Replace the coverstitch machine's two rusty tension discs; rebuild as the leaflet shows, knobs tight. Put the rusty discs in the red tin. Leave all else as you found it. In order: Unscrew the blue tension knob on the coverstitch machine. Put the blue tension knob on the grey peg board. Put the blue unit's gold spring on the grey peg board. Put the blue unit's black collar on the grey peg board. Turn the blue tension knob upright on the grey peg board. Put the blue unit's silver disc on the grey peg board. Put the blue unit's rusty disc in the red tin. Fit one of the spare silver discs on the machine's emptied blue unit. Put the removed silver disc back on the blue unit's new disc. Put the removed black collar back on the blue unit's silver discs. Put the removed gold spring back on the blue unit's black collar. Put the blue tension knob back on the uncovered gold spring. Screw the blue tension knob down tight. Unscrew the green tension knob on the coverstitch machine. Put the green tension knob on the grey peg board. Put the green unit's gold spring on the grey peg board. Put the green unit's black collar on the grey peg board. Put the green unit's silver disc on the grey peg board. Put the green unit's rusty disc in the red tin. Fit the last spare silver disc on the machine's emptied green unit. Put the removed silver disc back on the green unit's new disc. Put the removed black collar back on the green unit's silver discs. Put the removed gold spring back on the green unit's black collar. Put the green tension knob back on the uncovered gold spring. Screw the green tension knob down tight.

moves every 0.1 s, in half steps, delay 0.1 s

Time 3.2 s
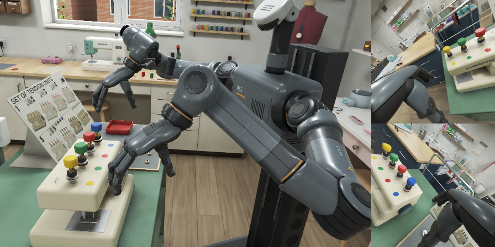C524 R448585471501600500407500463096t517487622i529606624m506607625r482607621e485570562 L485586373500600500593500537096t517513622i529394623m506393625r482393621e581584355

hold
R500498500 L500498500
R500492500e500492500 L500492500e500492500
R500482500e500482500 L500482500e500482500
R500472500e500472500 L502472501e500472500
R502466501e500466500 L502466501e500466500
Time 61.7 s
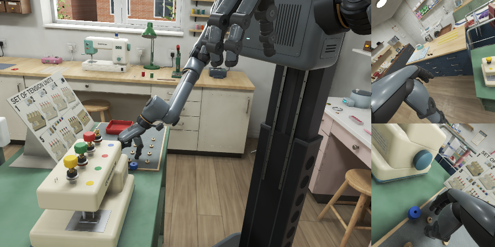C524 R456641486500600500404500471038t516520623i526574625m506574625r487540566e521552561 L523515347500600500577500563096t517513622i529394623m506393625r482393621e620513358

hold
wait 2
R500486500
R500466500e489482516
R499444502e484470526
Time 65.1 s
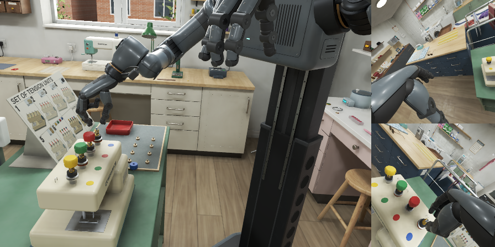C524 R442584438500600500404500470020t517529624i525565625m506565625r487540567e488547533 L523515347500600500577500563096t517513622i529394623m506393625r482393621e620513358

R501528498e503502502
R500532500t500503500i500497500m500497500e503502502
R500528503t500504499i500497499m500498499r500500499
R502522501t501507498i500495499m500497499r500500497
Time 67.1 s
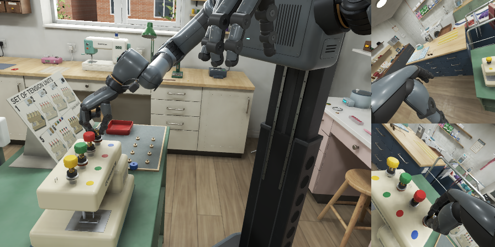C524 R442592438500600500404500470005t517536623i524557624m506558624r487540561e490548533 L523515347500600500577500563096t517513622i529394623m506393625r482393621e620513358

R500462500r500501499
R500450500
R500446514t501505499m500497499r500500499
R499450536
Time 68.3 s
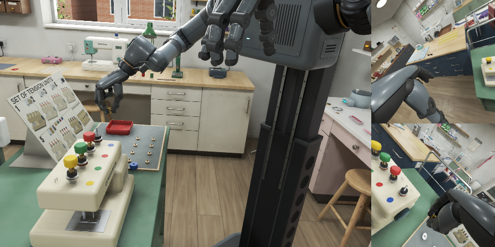C524 R446591472500600500404500470004t517536623i524556624m506558624r487542559e504537565 L523515348500600500578500563096t517513622i529394623m506393625r482393621e620513358

R527580570e552492541
R527580570e551494535
R526580572e552496531
R527580570e551498525
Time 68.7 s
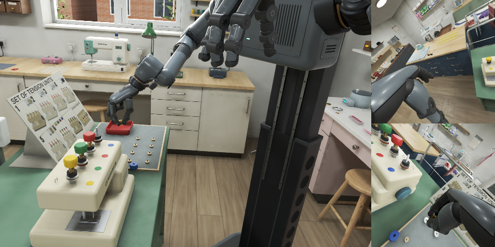C524 R451608487500600500404500471004t517536623i524556624m506558624r487542559e515536573 L523515347500600500577500563096t517513622i529394623m506393625r482393621e620513358

R524578563
R522576556
R515574542
R510572524
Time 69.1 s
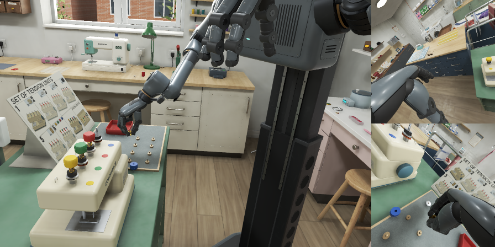C524 R456624500500600500404500471004t517536623i524556624m506558624r487542559e524538575 L523515347500600500577500563096t517513622i529394623m506393625r482393621e620513358

R504562508
R502548501
R500530500
R500514500
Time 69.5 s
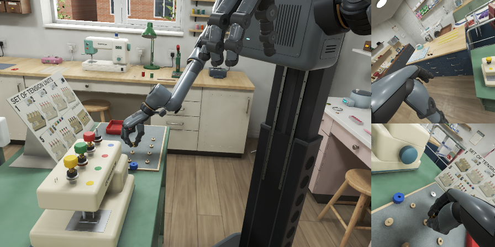C524 R457636501500600500404500471004t517536623i524556624m506558624r487542559e527545571 L523515347500600500577500563096t517513622i529394623m506393625r482393621e620513358

hold
hold
hold
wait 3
R499506502
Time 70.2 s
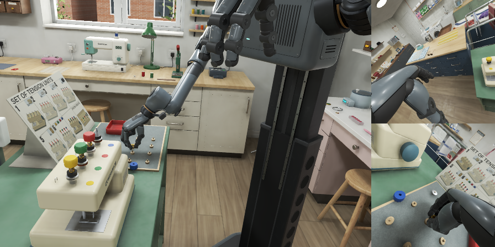C524 R457637501500600500404500471004t517536623i524556624m506558624r487542559e527545571 L523515347500600500577500563096t517513622i529394623m506393625r482393621e620513358

R497512505e493500495
R496514502
R499512502
R500512500
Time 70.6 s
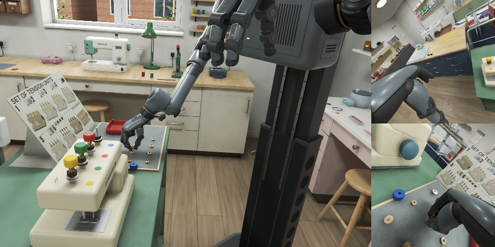C524 R456640502500600500404500471004t517536623i524556624m506558624r487542559e527546570 L523515347500600500577500563096t517513622i529394623m506393625r482393621e620513358

R499512502t500504499i500499500
R500508500t500501500m500499500
Rt500499500i500501500m500501500
Rt500499500m500502500
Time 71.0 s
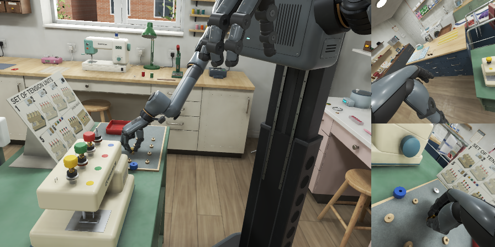C524 R456642502500600500404500471005t517536624i524557625m506558625r487542559e527547569 L523515347500600500577500563096t517513622i529394623m506393625r482393621e620513358

Rt500498500i500502500m500502500
Rt500498500i500503500m500503500
Rt500494500i501506500m500505500r500500501
Rt500494500i501507500m500506500r500499504
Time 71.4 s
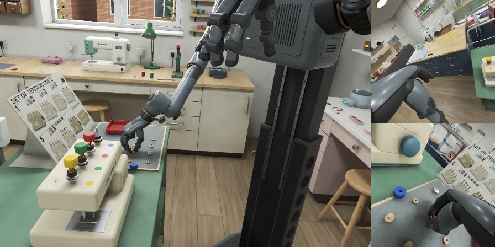C524 R456642502500600500404500471012t517532624i525560624m506562625r487542559e527547569 L523515347500600500577500563096t517513622i529394623m506393625r482393621e620513358

Rr500499505
Rr500499505
Rr500499504
Rr500499503
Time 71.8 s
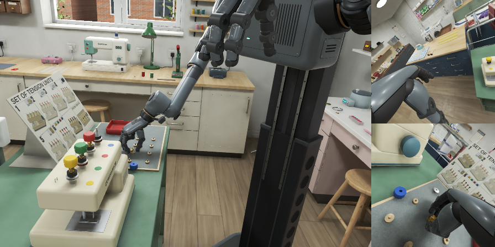C524 R456642502500600500404500471021t517528624i525566624m506566625r487541564e527547569 L523515347500600500577500563096t517513622i529394623m506393625r482393621e620513358

hold
hold
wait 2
R500484500
R500466500
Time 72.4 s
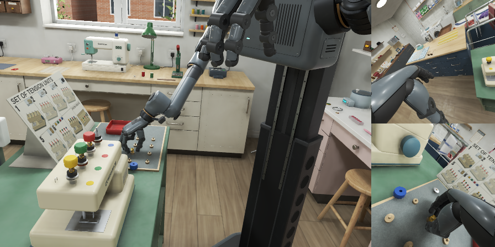C524 R456641502500600500404500471021t517528624i525566625m506566625r487540566e527546570 L523515347500600500577500563096t517513622i529394623m506393625r482393621e620513358

R500446500
R500428500
R495412489e474450531
R492404477t500497500i500503500m500502500e464450524
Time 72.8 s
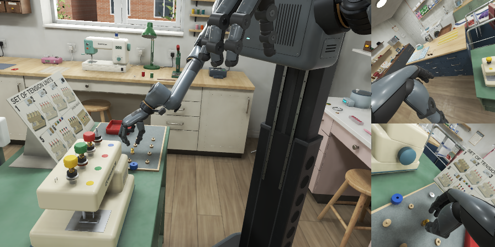C524 R456626501500600499404500471021t517528624i525566624m506566625r487540566e524538576 L523515348500600500578500563096t517513622i529394623m506393625r482393621e620513358

R483408454t500496500i500504500m500503500
R477418435
R474422428
R473422427
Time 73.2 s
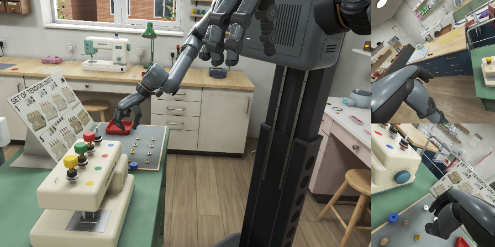C524 R452609491500600500404500471028t517524624i526569625m506569625r487540566e514534574 L523515348500600500577500563096t517513622i529394623m506393625r482393621e620513358

R475424427
R475424427e441506459
R475424427
R474424426
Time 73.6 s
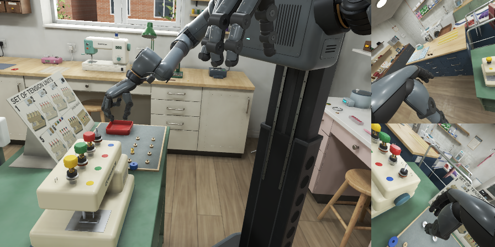C524 R447593476500600500404500471029t517524624i526570625m506569625r487540566e502536566 L523515347500600500577500563096t517513622i529394623m506393625r482393621e620513358

R477430421
R479440415
R486458405
R495478399
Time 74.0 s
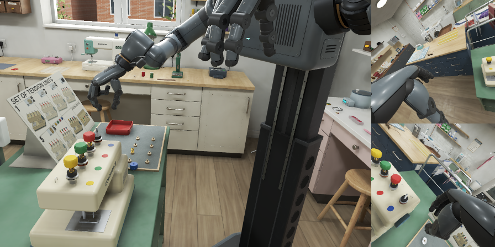C524 R442579458500600500404500471029t517524624i526570625m506569625r487540566e491540550 L523515347500600500577500563096t517513622i529394623m506393625r482393621e620513358

R500500405
R502516421
R503528451
R501530481e500506486
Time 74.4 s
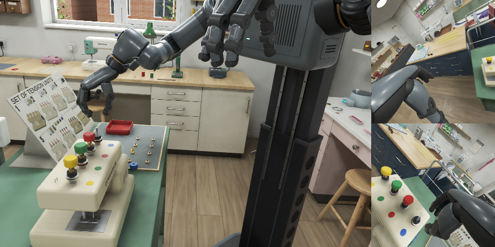C524 R442581439500600501404500471029t517524624i526570625m506569625r487540566e487545534 L523515347500600500577500563096t517513622i529394623m506393625r482393621e620513358

R501520498
L499498504
R500502503
L501500498
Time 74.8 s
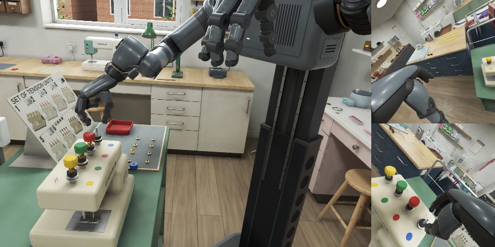C524 R442584438500600500404500470029t517524624i526570625m506569625r487540566e487545534 L523515348500600500577500563096t517513622i529394623m506393625r482393621e620513358

R500500497
hold
hold
hold
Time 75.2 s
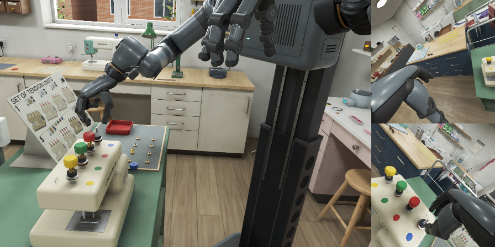C524 R442584438500600500404500470029t517524624i526570625m506569625r487540566e487545534 L523515347500600500578500563096t517513622i529394623m506393625r482393621e620513358

hold
R500512500
R500528500
R503542500
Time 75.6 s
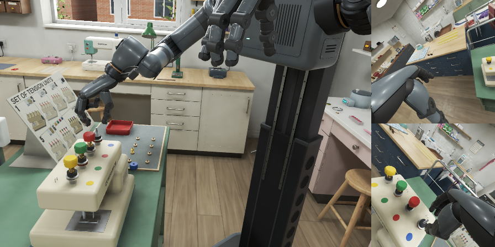C524 R442586438500600500404500470029t517524624i526570625m506569625r487540566e488546534 L523515347500600500577500563096t517513622i529394623m506393625r482393621e620513358

R503546500t500503500i500498500m500497500
R500540500t500504500i500499500m500498500
R500530500t501508499i500497500m500497499r500500498
Rt500501500i500500501m500499500r500500501
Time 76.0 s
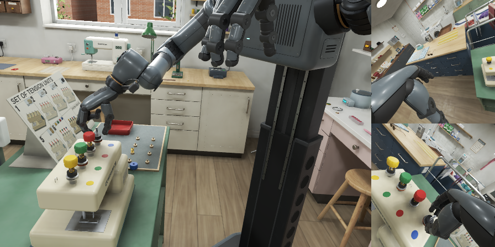C524 R442594438500600500404500470024t517527624i525568625m506567625r487540566e490548533 L523515347500600500577500563096t517513622i529394623m506393625r482393621e620513358

R500504500i500498500r500500501
Ri500499500
Rt500504500i499493499m500495500
hold
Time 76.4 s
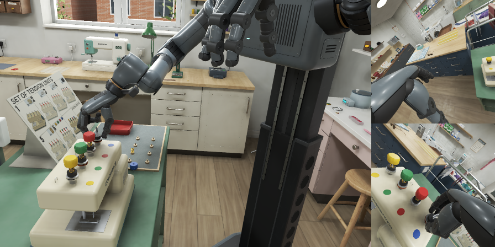C524 R442596438500600500404500470021t517528624i525566625m506566625r487540567e490548533 L523515347500600500577500563096t517513622i529394623m506393625r482393621e620513358

Rt500505500m500495500
Rt500501500i500501500m500499500
Rt500505499i500499500m500498499r500500499
Rt501509497i500497499m500496498r500500497
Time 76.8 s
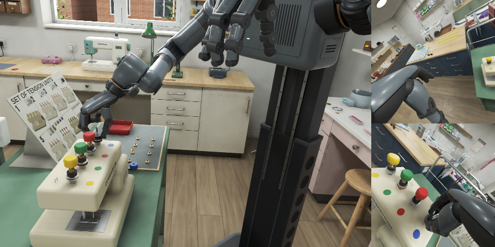C524 R442595438500600500404500470016t517530624i525563625m506563625r487540566e490548533 L523515347500600500577500563096t517513622i529394623m506393625r482393621e620513358

Ri500495499
Rt500506498i500496499r500500497
Rr500500497
Rr500500497
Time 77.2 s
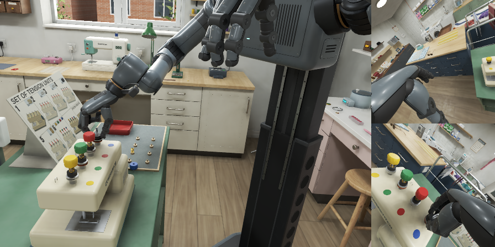C524 R442596438500600500404500470015t517531623i525563625m506562625r487540563e490548533 L523515347500600500577500563096t517513622i529394623m506393625r482393621e620513358

Rr500500497
hold
Rt501507498r500500497
R500492500
R500476500r500501498
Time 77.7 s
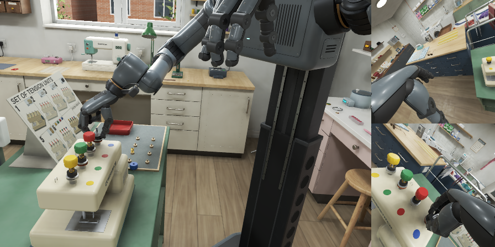C524 R442595438500600500404500470014t517531623i525562625m506562625r487540559e490548533 L523515347500600500577500563096t517513622i529394623m506393625r482393621e620513358

R500460500
R502448501r500501499e485484504
R501442506t500508498i500496499m500496498r500501499
R499434512r500501499
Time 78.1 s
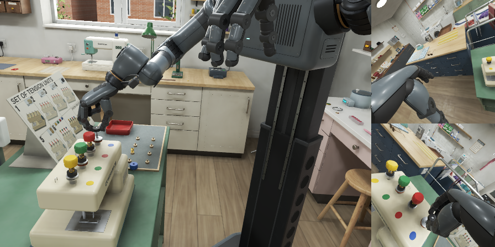C524 R442586438500600500404500470014t517531623i525562625m506562625r487541557e487545534 L523515347500600500577500563096t517513622i529394623m506393625r482393621e620513358

R498446538r500501499
R499472575t501508498
R503504600t501509498m500495498
R514526605e542474600 L499498504
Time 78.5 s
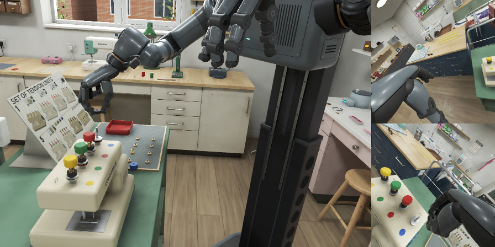C524 R442578452500600500404500470014t517532623i525562625m506562624r486543556e490541547 L523515347500600500577500563096t517513622i529394623m506393625r482393621e620513358

R529546591e549478588
R545566565e553492564
R554580548e553502549
R558584543
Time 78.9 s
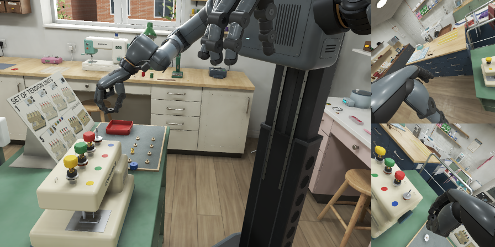C524 R451591468500600500404500471014t517532623i525562625m506562624r486543556e501539562 L523515348500600500578500563096t517513622i529394623m506393625r482393621e620513358

R558584543 L501502498
R558584546
R557584547
R558584546e550506523
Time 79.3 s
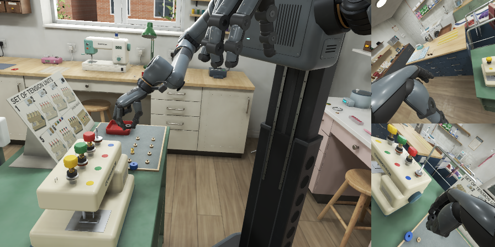C524 R462607476500600500404500471014t517532623i525562625m506562624r486543556e513541569 L523515347500600500577500563096t517513622i529394623m506393625r482393621e620513358

R555584541e546506518
R546582535e544512511
R535578527e537518499
R521574515e525524488
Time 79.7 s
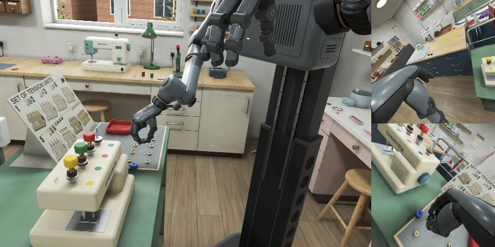C524 R472624484500600500404500471014t517532623i525562625m506562624r486543556e522543571 L523515347500600500577500563096t517513622i529394623m506393625r482393621e620513358

R510564507e514524483
R502548501 L500500500
R500530500
hold
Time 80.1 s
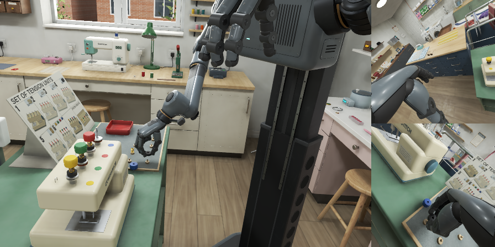C524 R474637485500600500404500471014t517532623i525562625m506562624r486543556e524547568 L523515347500600500577500563096t517513622i529394623m506393625r482393621e620513358

R500502500
Ri500495499
hold
hold
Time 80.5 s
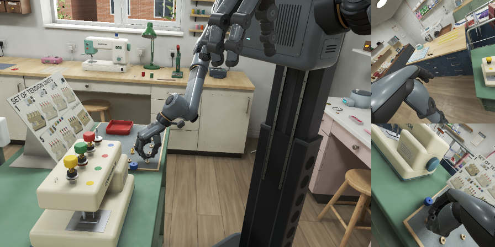C524 R474638485500600500404500471014t517532623i525562625m506562624r486543556e525547568 L523515347500600500577500563096t517513622i529394623m506393625r482393621e620513358

hold
hold
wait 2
R503508500
R503514500
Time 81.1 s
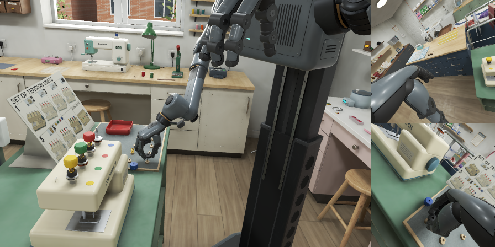C524 R474638485500600500404500471014t517532623i525562625m506562624r486543556e525548568 L523515347500600500577500563096t517513622i529394623m506393625r482393621e620513358

R498516499
R494512501
R496512502
R498512499t501506498i500496498m500497499
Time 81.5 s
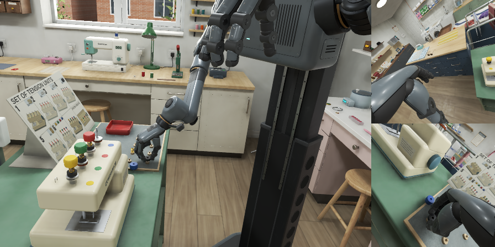C524 R474641486500600500404500471014t517532623i525562625m506562624r486543556e525549566 L523515347500600500577500563096t517513622i529394623m506393625r482393621e620513358

R500508500t500502500i500499500m500499500
R500504500t500499500i500501500m500501500
Rt500499500i500502500m500501500
Rt500499500i500502500m500502500
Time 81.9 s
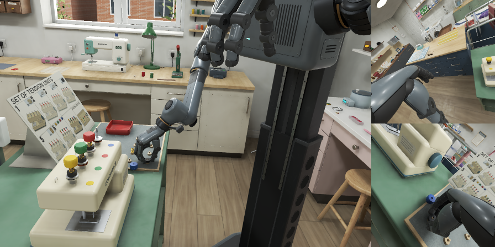C524 R474643485500600500404500471017t517530624i525563625m506564625r486543556e525550566 L523515347500600500577500563096t517513622i529394623m506393625r482393621e620513358

Rt500498500i500503500m500503500
Rt500494500i501506500m500506500r500499502
Ri501506500m500506500r500499505
Rm500504500r500499505
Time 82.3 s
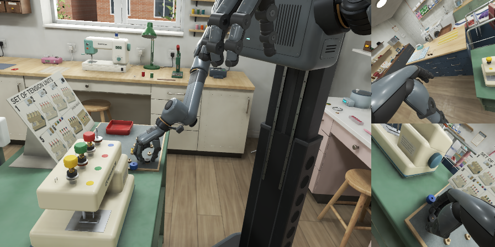C524 R474643485500600500404500471027t516525624i526569625m506569625r487542558e525550566 L523515347500600500577500563096t517513622i529394623m506393625r482393621e620513358

Rr500499505
Rr500499505
Rr500499505
hold
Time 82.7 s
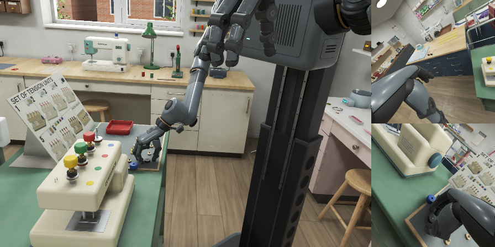C524 R474643485500600500404500471030t516524623i526571625m506571625r487540565e525550566 L523515347500600500577500563096t517513622i529394623m506393625r482393621e620513358

hold
R502490501
R502478501
R500462500
